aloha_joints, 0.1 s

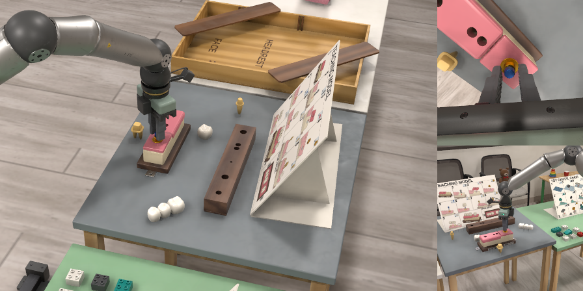R joints 90 50 36 85 -33 56 -164, 276 -546 873, 0 0 -100, -86 -50 0, 21. Torso joints 500. Base. Camera -1187 -549 1979, 78 -8 -62, -8 -100 3
[1.566, 0.873, 0.636, 1.484, -0.582, 0.978, -2.870, 0.19, 0.500, 0.000, 0.000, 0.000]

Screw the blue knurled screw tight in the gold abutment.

[1.565, 0.874, 0.635, 1.482, -0.582, 0.980, -2.871, 0.00, 0.500, 0.000, 0.000, 0.000]
